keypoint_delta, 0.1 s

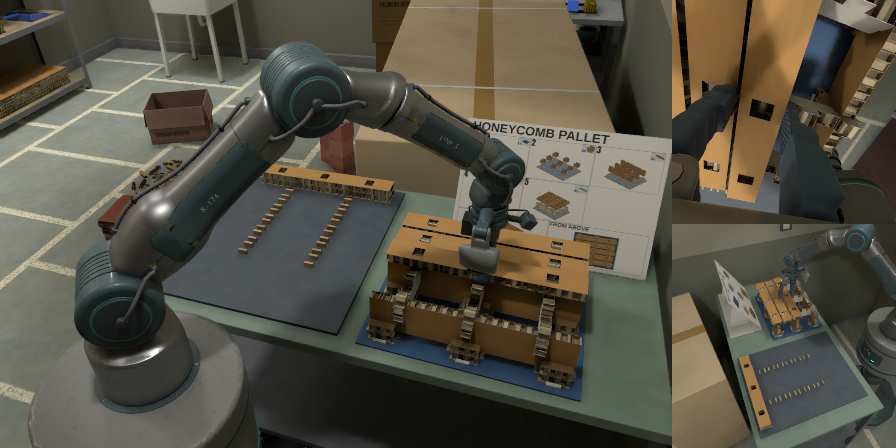R 248 742 842, 1 100 3, -37 3 -93, 58. Base. Camera 872, -3 58 81, 100 5 0

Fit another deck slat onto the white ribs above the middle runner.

R500500500503499509497500492 B500500500
